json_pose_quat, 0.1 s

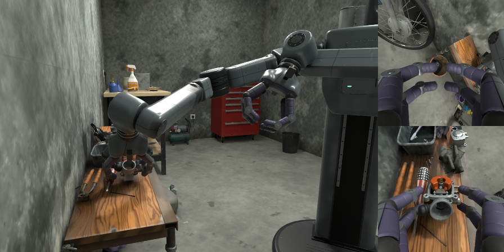R 581 -680 51, -43 -43 -79, -70 71 0, 77, tips 22 -48 176, 22 48 176, -22 48 176, -22 -48 176. L 495 -286 212, 50 -30 -81, 19 -87 45, 14, tips 22 17 156, 22 -17 156, -22 -17 156, -22 17 156. Camera 1171 -130 337, -86 -47 -18, -48 88 0
{"right": {"position": [0.581, -0.680, 0.051], "rotation": [0.296, 0.360, -0.876, 0.123], "gripper": 0.077, "thumb": [0.022, -0.048, 0.176], "index": [0.022, 0.048, 0.176], "middle": [-0.022, 0.048, 0.176], "ring": [-0.022, -0.048, 0.176]}, "left": {"position": [0.495, -0.286, 0.212], "rotation": [0.200, 0.939, 0.152, 0.235], "gripper": 0.014, "thumb": [0.022, 0.017, 0.156], "index": [0.022, -0.017, 0.156], "middle": [-0.022, -0.017, 0.156], "ring": [-0.022, 0.017, 0.156]}}

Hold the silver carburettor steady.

{"right": {"gripper": 0.067, "thumb": [0.022, -0.042, 0.175], "index": [0.022, 0.039, 0.175], "middle": [-0.022, 0.039, 0.175], "ring": [-0.022, -0.039, 0.175]}, "left": {"position": [0.495, -0.286, 0.213], "thumb": [0.022, 0.016, 0.155]}}
